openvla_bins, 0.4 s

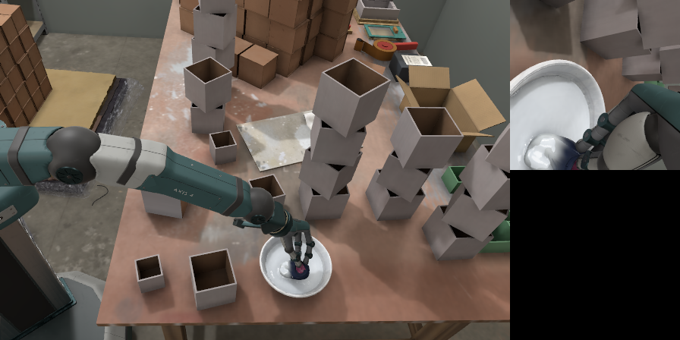R 114 220 946, 22 92 32, 66 -38 64, 0, tips 12 33 125, 23 45 124, 3 49 126. Base. Camera 1709, 8 -67 -74

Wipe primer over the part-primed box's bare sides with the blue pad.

131 101 98 128 128 128 0 128 128 128 128 128 128 128 128 128 128 128 128
